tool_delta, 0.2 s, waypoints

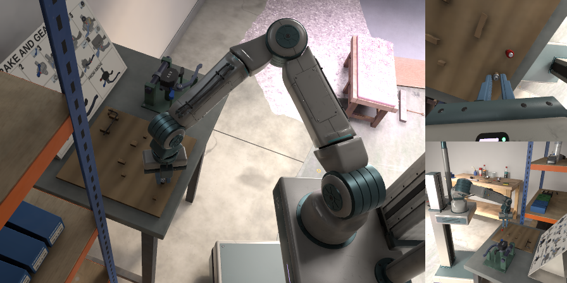R -3 975 565, 0 100 -1, 98 0 21, 17. Base. Camera 1861, 11 80 58, 99 -14 0

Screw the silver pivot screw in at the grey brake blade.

R500500500500500499483 B500500500
